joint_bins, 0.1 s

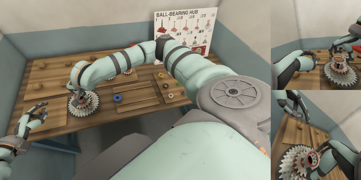R joints 68 39 -70 117 65 -88 93, 430 -8 117, -3 2 -100, 89 45 -2, 37, tips 12 6 99, 12 73 99, 5 37 53. L joints 0 23 -13 137 50 -72 66, 388 110 137, 17 -68 -71, -98 -5 -19, 0, tips 28 -65 80, 24 -92 101, 4 -34 54. Torso joints 281. Base. Camera 95 -42 577, 41 -34 -84, -58 -81 5

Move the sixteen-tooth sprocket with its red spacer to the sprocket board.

129 127 129 124 128 130 125 68 128 128 128 128 128 128 128 128 128 128 128 128 128 128 128 128 0 128 128 128 128 128 128 128 128 128 128 128 128 128
